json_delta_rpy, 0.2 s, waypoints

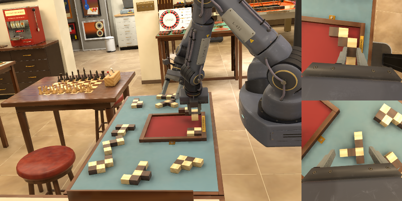R 481 -308 59, 36 34 -87, 69 -73 0, 97. L 358 -58 66, 1 -50 -86, -100 -2 0, 26. Base. Camera 325 1136 550, 17 -93 -33, -99 -14 -10

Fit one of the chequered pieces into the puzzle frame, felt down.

{"right": {"position": {"x": 0.1, "y": -0.2, "z": -0.1}}, "left": {"position": {"x": -11.2, "y": 3.7, "z": -10.7}, "rotation": {"roll": 0.1, "pitch": 0.1, "yaw": -1.0}, "grip": 0.15}, "base": {"forward": 0.1, "left": -0.2, "turn_left": 0.0}}
